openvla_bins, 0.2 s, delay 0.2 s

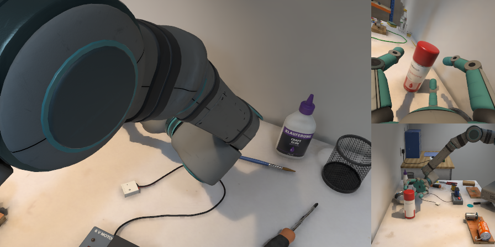R -112 -106 771, -54 -57 62, 84 -27 47, 98, tips 0 -88 179, 33 19 179, -44 25 179. Camera 601, 6 -72 -69

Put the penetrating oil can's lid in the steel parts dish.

121 126 130 128 128 128 136 128 128 128 128 128 128 128 128 128
